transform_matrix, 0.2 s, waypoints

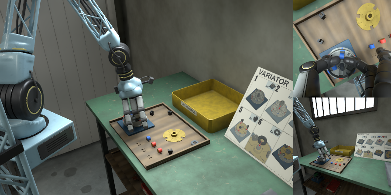R 488 -139 61, 7 -20 -98, -80 -59 6, 7, tips 0 -17 158, 30 107 170, 0 13 160, -30 107 170. Camera -338 -911 759, 66 58 -48, 62 -78 -9
matrix: 0.589 -0.805 0.070 0.488 -0.783 -0.590 -0.196 -0.139 0.198 0.061 -0.978 0.061; gripper: 0.007; thumb: 0.000 -0.017 0.158; index: 0.030 0.107 0.170; middle: 0.000 0.013 0.160; ring: -0.030 0.107 0.170

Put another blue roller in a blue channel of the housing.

matrix: 0.589 -0.805 0.070 0.487 -0.783 -0.590 -0.195 -0.140 0.199 0.060 -0.978 0.060; gripper: 0.000; thumb: 0.000 -0.014 0.156; index: 0.030 0.106 0.170; middle: 0.000 0.008 0.158; ring: -0.030 0.106 0.170
